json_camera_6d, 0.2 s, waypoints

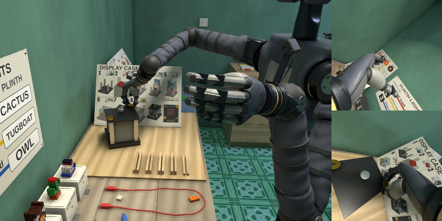R -154 -26 1192, -3 91 41, -79 -27 55, 23, tips 15 28 125, 24 65 126, 7 66 126, -10 40 66, -21 39 59. L 44 -50 435, -98 -19 2, 5 -19 98, 96, tips 15 12 123, 21 -106 124, 4 -106 125, -13 -107 122, -28 -104 102. Base. Camera 608, 3 -92 -40
{"right": {"position": [-0.154, -0.026, 1.192], "rotation": [-0.613, 0.305, -0.729, -0.790, -0.268, 0.552], "gripper": 0.023, "thumb": [0.015, 0.028, 0.125], "index": [0.024, 0.065, 0.126], "middle": [0.007, 0.066, 0.126], "ring": [-0.010, 0.040, 0.066], "little": [-0.021, 0.039, 0.059]}, "left": {"position": [0.044, -0.050, 0.435], "rotation": [0.185, -0.963, -0.198, 0.054, -0.191, 0.980], "gripper": 0.096, "thumb": [0.015, 0.012, 0.123], "index": [0.021, -0.106, 0.124], "middle": [0.004, -0.106, 0.125], "ring": [-0.013, -0.107, 0.122], "little": [-0.028, -0.104, 0.102]}, "base": [0.000, 0.000, 0.000]}

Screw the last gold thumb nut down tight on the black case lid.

{"right": {"position": [-0.154, -0.027, 1.192], "rotation": [-0.627, 0.301, -0.719, -0.779, -0.273, 0.565], "gripper": 0.005, "thumb": [0.016, 0.028, 0.125], "index": [0.024, 0.058, 0.126], "middle": [0.007, 0.060, 0.126], "ring": [-0.010, 0.040, 0.065], "little": [-0.021, 0.039, 0.059]}, "left": {"position": [0.044, -0.050, 0.435], "rotation": [0.185, -0.963, -0.198, 0.054, -0.191, 0.980], "gripper": 0.096, "thumb": [0.015, 0.012, 0.123], "index": [0.021, -0.106, 0.124], "middle": [0.004, -0.106, 0.125], "ring": [-0.013, -0.107, 0.122], "little": [-0.028, -0.104, 0.102]}, "base": [0.000, 0.000, 0.000]}
